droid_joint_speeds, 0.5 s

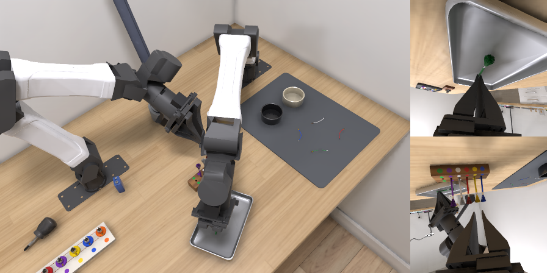R joints 78 -19 138 18 139 38, 231 -36 116, 83 28 -48, -32 95 -1, 14. L joints 52 45 70 32 87 -4, 397 -139 21, 30 -47 -83, 84 54 0, 2. Camera 630 -301 761, -49 35 -80, 65 75 -8

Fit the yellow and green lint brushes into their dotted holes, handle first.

[0.00, 0.00, 0.00, 0.00, 0.00, 0.00, 0.82, 0.01, -0.04, -0.26, 0.30, 0.00, 0.00, 1.00]
